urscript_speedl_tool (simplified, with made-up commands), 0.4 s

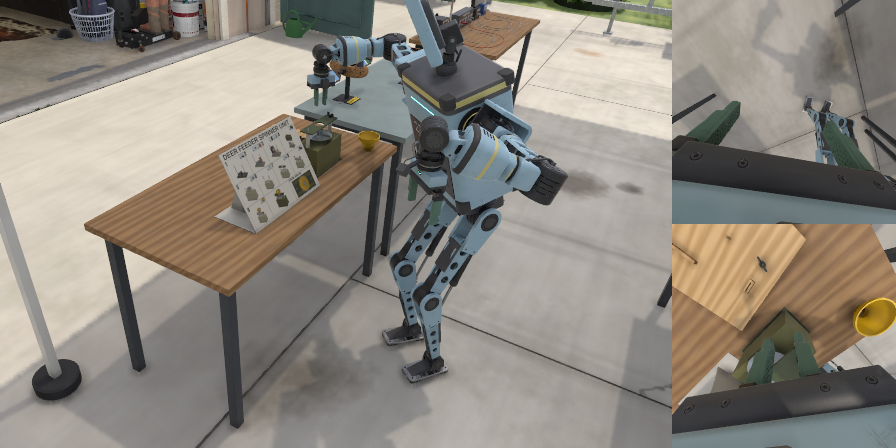R -21 900 2285, 0 100 -1, 88 0 47, 27. L 263 753 1220, 0 100 0, -34 0 94, 110. Base. Camera 1134, 3 55 83, 100 -5 0

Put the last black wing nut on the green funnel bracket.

right: speedl(in_tool([0.120, -0.025, 0.180, -0.02, 0.01, -0.33]), a=5)
right: rq_move(193)
left: speedl(in_tool([0.000, 0.000, 0.000, 0.00, 0.00, 0.00]), a=5)
left: rq_move(0)
set_base([0.000, 0.000, 0.000])
